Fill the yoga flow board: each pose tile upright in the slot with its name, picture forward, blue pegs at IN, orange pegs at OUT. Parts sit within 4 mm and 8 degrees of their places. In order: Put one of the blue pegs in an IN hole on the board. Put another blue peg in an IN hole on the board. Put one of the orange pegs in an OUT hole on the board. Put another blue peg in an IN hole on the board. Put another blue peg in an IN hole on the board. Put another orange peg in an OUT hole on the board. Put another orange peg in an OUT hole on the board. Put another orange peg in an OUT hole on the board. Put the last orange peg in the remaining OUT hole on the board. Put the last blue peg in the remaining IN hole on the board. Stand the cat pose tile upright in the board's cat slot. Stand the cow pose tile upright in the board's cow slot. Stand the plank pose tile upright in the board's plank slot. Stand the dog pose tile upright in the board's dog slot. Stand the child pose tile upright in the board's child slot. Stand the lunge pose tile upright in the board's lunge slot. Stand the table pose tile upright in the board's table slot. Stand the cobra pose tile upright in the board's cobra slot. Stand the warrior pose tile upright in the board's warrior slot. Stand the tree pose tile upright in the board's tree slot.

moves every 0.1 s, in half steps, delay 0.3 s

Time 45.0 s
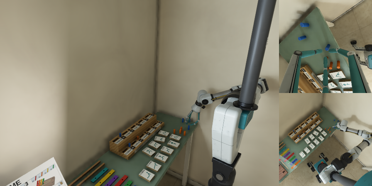C521 R610697582475595517491515402027t500480699i517510699m483510699e702592526

R498496496
R498502496
R499516498500498500500
R501528497
R501534497
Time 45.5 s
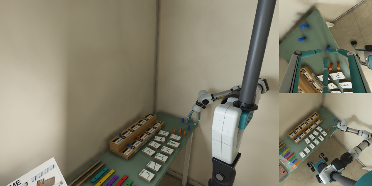C521 R610697582475595517491515401027t500480699i517510699m483510699e701592526

R503530496t500504500i496498500m504497500
R501524497
R499514498t500504500i496498500m504497500
Rt500504500i496498500m504498500
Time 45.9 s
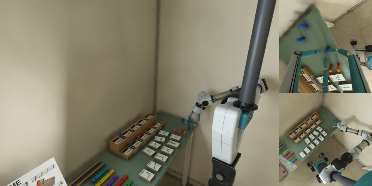C521 R610701582475596516492514401027t500480699i517510699m483510699e700593528

Rt500504500i496498500m504498500
Rt500504500i496498500m504498500
Rt500501500i497498499m503498499
Rt500505498i492495497m509495497
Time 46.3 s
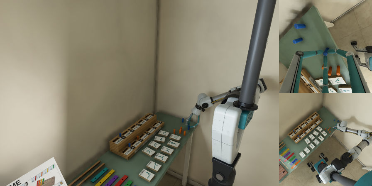C521 R610704582475595516492515401015t500486699i512507700m488507700e699593528

R500496496t500509496i487492494m514492494
R497480495t500510496
R490462494
R465440490502500499500
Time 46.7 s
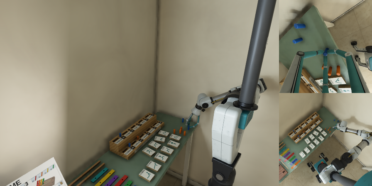C521 R610704582475595516492515401013t500487699i511506699m489506700e699593528

R438430482501500497500
R403434473
R382446469498500496500
R368460463e412494564
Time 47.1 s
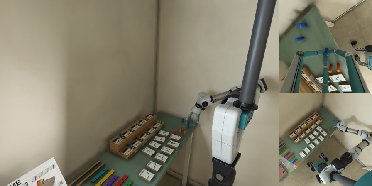C521 R607698581475595516492515401012t500488698i510506699m490506699e699592529

R364470461498500496500e398490568
R362474462498500496500e392484564
R362476462
R363476463
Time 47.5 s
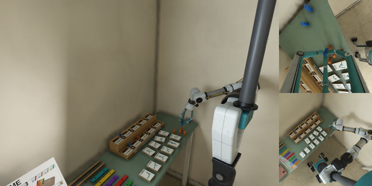C521 R588690576477596516492514401012t500488698i510506699m490506699e686592538

R362476462499500498500
R362476462499500498500
R361476460
R361476460499500498500m513491494e367488523
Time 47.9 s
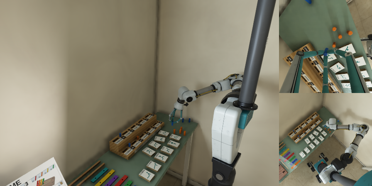C521 R566686570479597515492513401012t500488698i510506699m490506699e666590548

R361476460499500498500e365484515
R362476462499500498500
R362476462499500498500
R362476462499500498500
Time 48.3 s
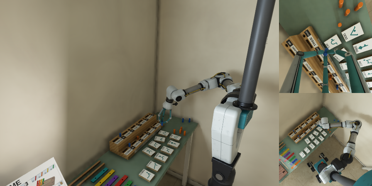C521 R543683564480597514492513401011t500488698i510506699m490506699e643588552

R362476462499500498500
R361476460499500498500e365494474
R361476460499500498500e364494465
R362478462499500498500e364496456
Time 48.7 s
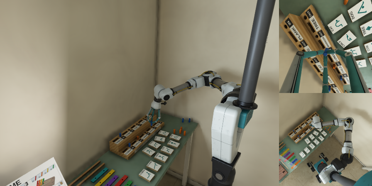C521 R520679559482597513493512401011t500487699i510506699m490505699e620587551

R365484462499500498500
R378500465
R399516469499500498500
R433526478
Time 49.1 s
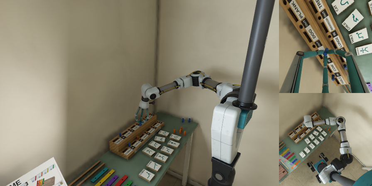C521 R497676553483598512493511401011t500487699i510506699m490505699e596586545

R464526488
hold
R498508496
hold
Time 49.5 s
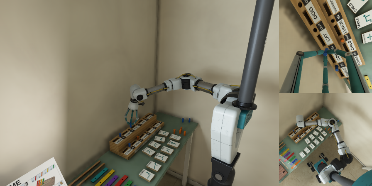C521 R481679548485598511493510401011t500487699i510506699m490505699e582590537

hold
hold
R499502498499500503500
R498506496500500504500
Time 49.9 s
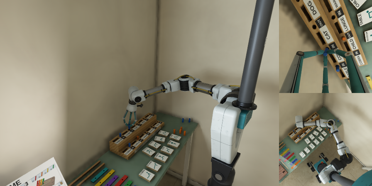C521 R480681548484598511493510401011t500487699i510506699m490505699e582591537

R500514496
R501520497
R503524496
R501524497
R501516497
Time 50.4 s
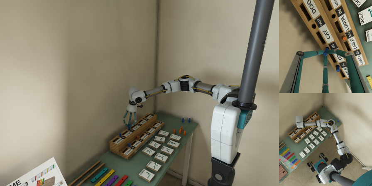C521 R480683548482598511493510401011t500487699i510506699m490505699e583592537

hold
R501500497
hold
hold
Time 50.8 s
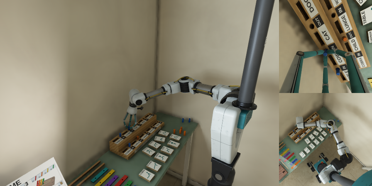C521 R480686548482598511493510401011t500487699i510506699m490505699e583594537

R501498497t500504499i494496498m506495498
R501500497t500500501i500500501m500500501
Rt500499500i501501500m499501500e499496498
Rt500499499i501501499m499501499
Rt500498499i502501499m499501499
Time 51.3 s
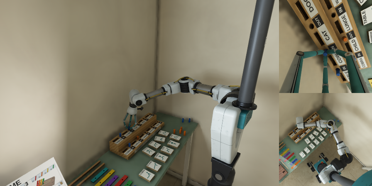C521 R480687548482598511493510401013t500486699i511506699m489506700e583594537

R498494496t500497500i502501500m498501500
R501478497t500496500i504502500m495503500
R504456498501502502500t500497500
R513426502503506501500t500498501i503502501
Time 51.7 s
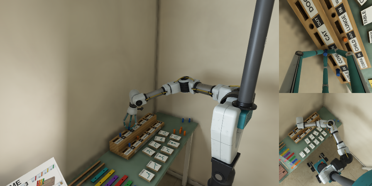C521 R480687548482598511493510401018t500484698i513507699m487507699e582593537

R525408509503508501500
R552408524503510501500e558446530
R583428539501510502500
R609462552501510502500
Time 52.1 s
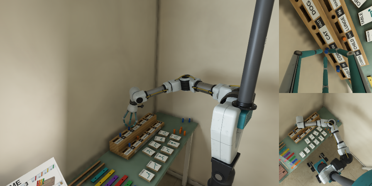C521 R481677549482598513490511401026t500481699i517510700m483510699e585588539

R621492559501510502500
R625516561500510500500
R623524562502512499500e614510533
R625530561502512499500e615508526
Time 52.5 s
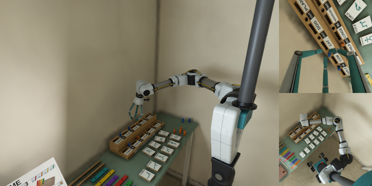C521 R497669557481597515485512402027t500481700i517510700m483510699e601583546

R624530559503510501500e616508520
R624528559501510502500
R624530559501510502500
R625530561503512501500
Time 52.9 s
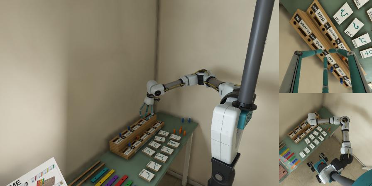C521 R517674568482597517478513403027t500481700i517510700m483510699e621584552

R625530561503512501500
R625530561503510501500e604512493
R625528561503510501500
R623528562503510501500
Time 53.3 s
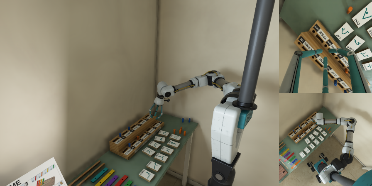C521 R538679579482597519472513405027t500481700i517510700m483510699e640587553

R625530561503512501500
R625530561501512502500
R625530561503512501500
R625528561503510501500
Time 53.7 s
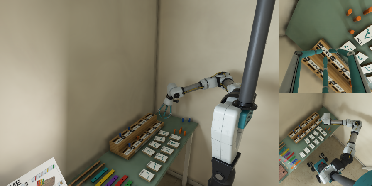C521 R559685589482596521466514407027t500481700i517510700m483510699e657589550

R625528561503510501500
R625528561503510501500
R622528560503512501500
R612526555503512501500
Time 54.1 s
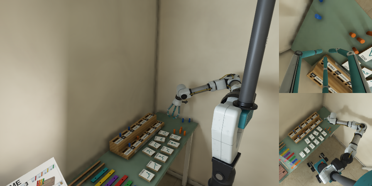C521 R579690600483596523461515409027t500481700i517510700m483510699e671592546

R597522547503510501500
R573514533501508502500
R548510521
R526502511
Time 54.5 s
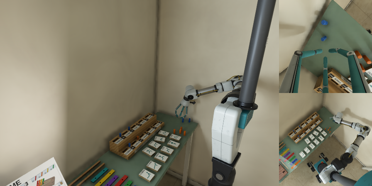C521 R598695610484595525455515412027t500481700i517510700m483510699e680593541

R511500503502502499500
hold
hold
hold
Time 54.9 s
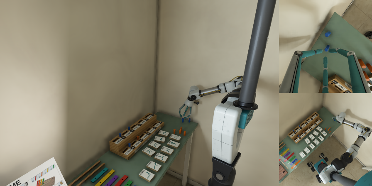C521 R605696614484595525453515413027t500481700i517510700m483510699e683593540

R498510496e487496509
R496524497e482500510
R496532500
R497534499t500503500i497498500m502499500
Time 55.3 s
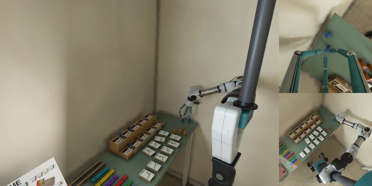C521 R605697613484595526452516413027t500481700i517510700m483510699e683593540

R499528498t500505500i495497500m504498500
R499520498498500501500t500505500i495497500
Rt500505500i495497500m504498500
Rt500505500i495497500m504498500
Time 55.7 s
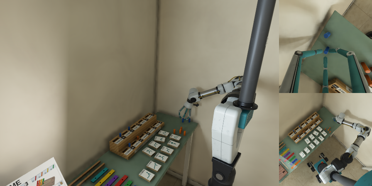C521 R604703614484595526452516413021t500483700i514508700m485509699e680593541

R500498496t500501500i499499500m504498500
Rt500503499i495497498m503498499
Rt500507497i490494496m508495497
Rt500511496i487493494m511493495
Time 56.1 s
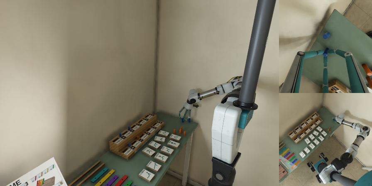C521 R604704614484595525452515413014t500487700i511506700m487507700e679594542

R497488495t500508497i490494496m509495496
R491472491502498499500
R471458480499494498500
R441452464499490498500
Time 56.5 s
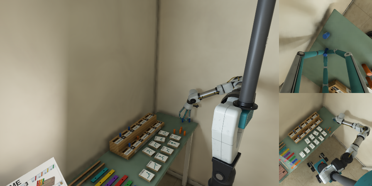C521 R604704614484595525452515413012t500488699i509506699m488507699e679594542

R411458446498486496500
R391468435498486496500
R382478426496486497500e438494528
R377484422496484497500e430494530
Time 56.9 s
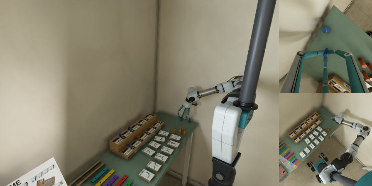C521 R596698609484596524457515411012t500488699i509506699m488507699e678593542

R375486423496484497500e421494530
R374488421496484497500e415498528
R375488423496486497500e412498526
R375488423496484497500e410498522
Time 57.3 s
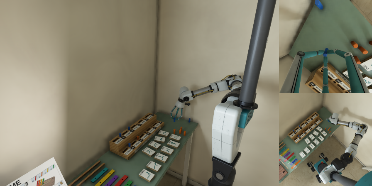C521 R576695597483596521465514407012t500488699i509506699m488507699e667592547

R375488423498484496500e403500519
R375488423498484496500e397500516
R374490421497484499500e392500511
R374490421497486499500
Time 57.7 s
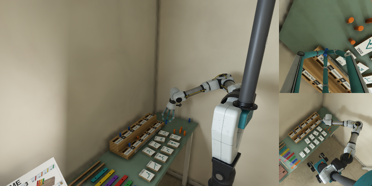C521 R556694585483597518473513404012t500488699i509506699m488507699e652591551

R375488423497486499500
R375490423496484497500
R382494426498484496500
R393500434498484496500e394504485
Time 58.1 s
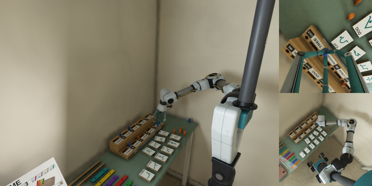C521 R535692572483598515482512402012t500488699i509506699m488507699e633591553

R415508446499486498500
R446514464
R471514480m509494496
hold
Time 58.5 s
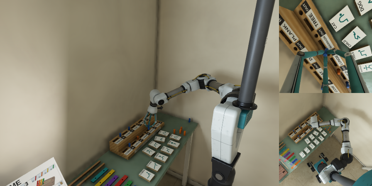C521 R516693561484598512491510401012t500488699i509506699m488507699e615592551

hold
R500498496500498500500
hold
hold
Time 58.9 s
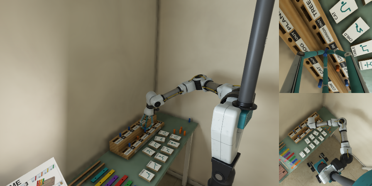C521 R513695559484598511493510401012t500488699i509506699m488507699e612593550

R501496497500500500500
R501498497
R502502499501500502500
R504510498501500506500
R504518498
R504522498
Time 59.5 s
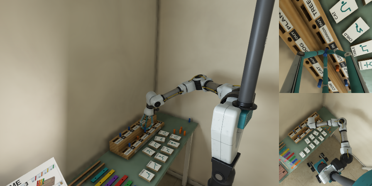C521 R513695559484598511493510401012t500488699i509506699m488507699e612593550

R502524499
R501524497
R501516497
R501506497t500507498i492493496
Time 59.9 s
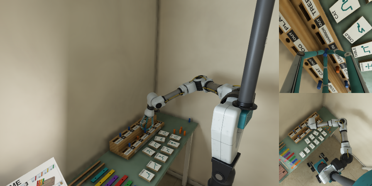C521 R513698559481598511493510401012t500488699i509506699m488507699e613596550

hold
hold
R501498497t500505499i494495498m507496498
R501500497t500502499i498498499m502499499
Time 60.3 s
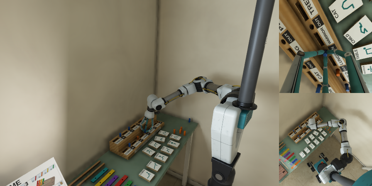C521 R513701559481598511493510401012t500488699i509506699m488507699e613597550

Rt500499500i500501500m499500500
Ri501501500m499501500
Rt500498500i502501500m499501500
R501494497t500498500i502501500m498501500
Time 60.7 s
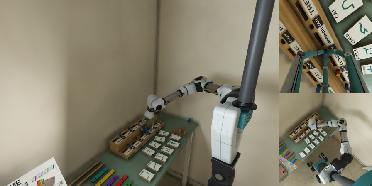C521 R513701559481598511493510401013t500487699i510506700m487507699e613597550

R501480497t500495500i506503500m496502500
R501460497t500495500
R508432498503500501500m498501501e517464506
R522412499
